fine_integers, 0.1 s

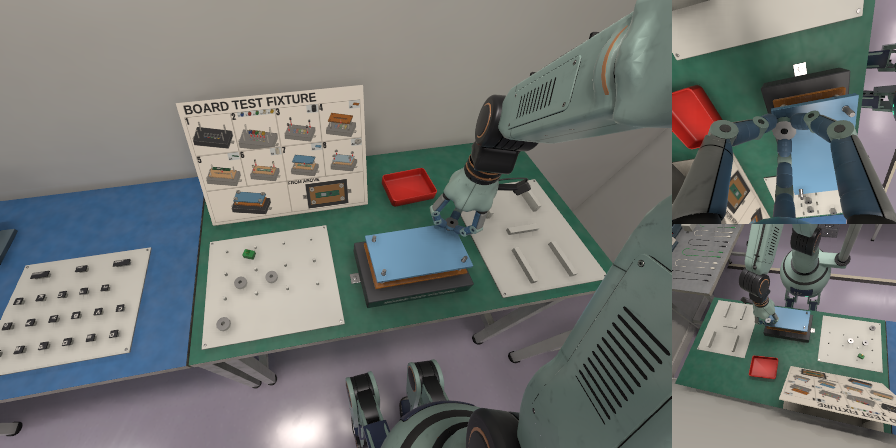R 357 -113 124, -1 0 -100, -75 66 1, 20, tips 0 -18 145, 16 8 145, -16 10 145. Base. Head -10 56. Camera 50 198 643, 55 -10 -83, -17 -98 0
35689,-11300,12398,12907,-28571,-61,2007,0,-1765,14533,1566,791,14499,-1593,1017,14536,0,0,0,-1746,9760

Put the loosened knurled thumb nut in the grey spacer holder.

35664,-11297,12400,12884,-28578,-56,553,0,-565,14033,-134,291,13699,-93,-283,13636,-6,1,0,-1745,9756
